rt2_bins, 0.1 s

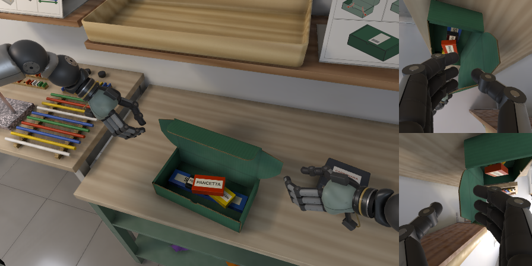R 587 -199 170, 27 82 -51, -95 31 0, 46, tips 0 -44 145, 23 20 147, 0 20 146, -23 21 147. L 540 250 222, 19 -63 -75, 97 23 6, 18, tips 0 17 144, 23 -18 147, 0 -18 147, -23 -18 146. Base. Camera 179 -173 763, 57 35 -75, 46 -88 -6

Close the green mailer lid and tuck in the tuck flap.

0 138 127 124 128 128 128 185 128 130 128 128 128 128 128 128 128 128 128 128 138 138 118 113 126 132 210 128 128 128 128 128 128 128 128 128 128 128 128 128 128 128
